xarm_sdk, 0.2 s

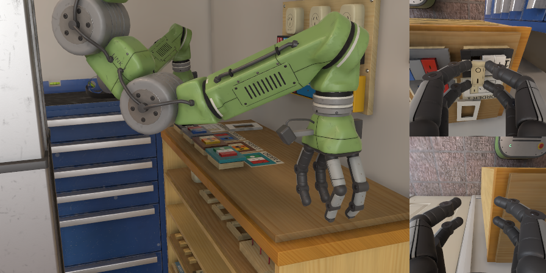R 367 -395 98, 0 0 -100, -3 100 0, 50, tips 18 -33 146, 18 33 147, -18 34 146, -18 -34 147. L 368 479 84, 11 13 -98, 0 99 14, 18, tips 19 17 146, 18 -16 146, -18 -17 146, -18 17 146. Base. Camera -21 -991 391, 28 93 -25, 95 -30 -2
right.set_servo_cartesian([366.7, -394.5, 97.7, -179.9, -0.1, -178.1])
right.set_gripper_position(338)
right.move_thumb(18.4, -32.7, 146.2)
right.move_index(18.4, 33.4, 146.7)
right.move_middle(-18.4, 33.6, 146.4)
right.move_ring(-18.4, -33.6, 146.7)
left.set_servo_cartesian([367.5, 478.7, 84.4, 172.2, 6.3, 179.3])
left.set_gripper_position(119)
left.move_thumb(18.5, 17.4, 146.2)
left.move_index(18.4, -16.2, 146.2)
left.move_middle(-18.4, -16.9, 146.0)
left.move_ring(-18.4, 16.7, 146.3)
base.move(0.0, 0.0, 0.0)

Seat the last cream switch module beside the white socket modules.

right.set_gripper_position(340)
right.move_thumb(18.3, -33.0, 146.8)
right.move_index(18.4, 33.1, 146.6)
right.move_middle(-18.4, 33.9, 146.4)
right.move_ring(-18.4, -33.5, 146.6)
left.set_servo_cartesian([368.4, 477.8, 84.8, 172.2, 6.3, 179.3])
left.set_gripper_position(21)
left.move_thumb(18.5, 10.3, 143.6)
left.move_index(18.4, -3.4, 141.6)
left.move_middle(-18.4, -5.3, 141.8)
left.move_ring(-18.4, 3.6, 141.7)
base.move(-0.1, -0.1, 0.0)
